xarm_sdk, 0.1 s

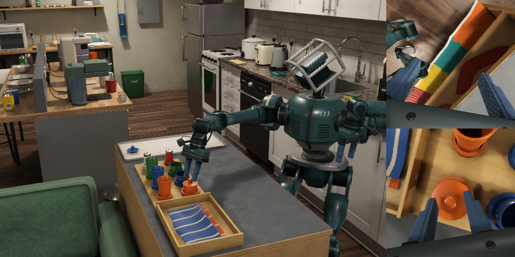R 670 -336 86, 34 -9 -94, -25 -97 1, 36. L 388 204 164, 6 -10 -99, 93 -34 9, 80. Base. Camera 1986 420 811, -82 -46 -32, -48 88 -2
right.set_servo_cartesian([670.3, -336.4, 86.4, 179.4, -20.4, -14.1])
right.set_gripper_position(279)
left.set_servo_cartesian([388.2, 203.6, 163.5, 174.7, 4.4, 69.4])
left.set_gripper_position(620)
base.move(0.0, 0.0, 0.0)

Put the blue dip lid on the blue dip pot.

right.set_servo_cartesian([663.6, -337.8, 108.0, 179.5, -20.4, -14.1])
left.set_servo_cartesian([388.0, 203.7, 163.5, 174.7, 4.4, 69.4])
base.move(0.1, 0.2, 0.0)
